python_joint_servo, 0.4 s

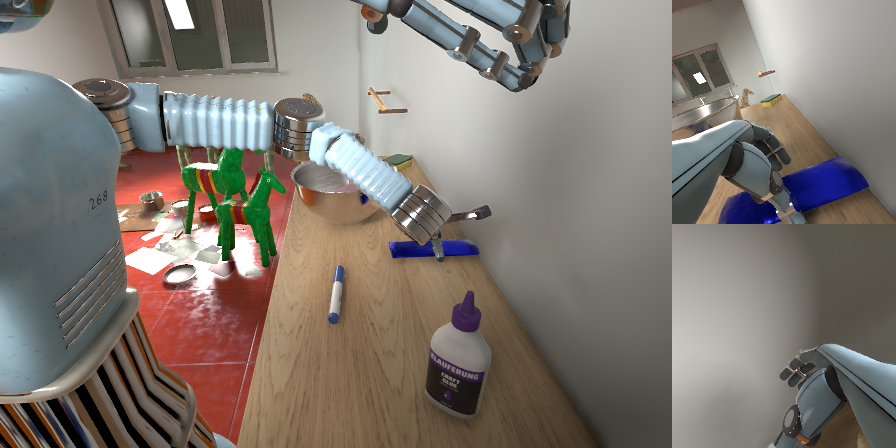R joints 100 66 -38 120 66 -100 130, 555 -88 423, 36 69 -63, 81 -56 -14, 108, tips 16 23 126, 25 155 127, 7 155 127, -11 156 122, -28 156 103. L joints 85 36 -84 70 44 -108 153, 658 236 24, 36 7 -93, 3 -100 -6, 76, tips 16 -43 128, 25 -135 127, 6 -135 127, -11 -136 123, -28 -138 106. Torso joints 302. Camera 461 -410 426, -1 88 -48, 100 -1 -4
right.servo_j([1.748, 1.158, -0.666, 2.100, 1.146, -1.745, 2.262])
right.gripper.move(0.108)
right.move_thumb(0.016, 0.023, 0.126)
right.move_index(0.025, 0.155, 0.127)
right.move_middle(0.007, 0.155, 0.127)
right.move_ring(-0.011, 0.156, 0.122)
right.move_little(-0.028, 0.156, 0.103)
left.servo_j([1.482, 0.624, -1.468, 1.227, 0.771, -1.879, 2.666])
left.gripper.move(0.076)
left.move_thumb(0.016, -0.043, 0.128)
left.move_index(0.025, -0.135, 0.127)
left.move_middle(0.006, -0.135, 0.127)
left.move_ring(-0.011, -0.136, 0.123)
left.move_little(-0.028, -0.138, 0.106)
torso.move(0.302)

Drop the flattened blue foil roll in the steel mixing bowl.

right.servo_j([1.748, 1.157, -0.666, 2.099, 1.145, -1.744, 2.262])
left.servo_j([1.471, 0.619, -1.471, 1.222, 0.762, -1.869, 2.667])
left.gripper.move(0.072)
left.move_thumb(0.016, -0.046, 0.128)
left.move_index(0.025, -0.132, 0.127)
left.move_middle(0.006, -0.132, 0.127)
left.move_ring(-0.011, -0.133, 0.122)
left.move_little(-0.028, -0.135, 0.106)
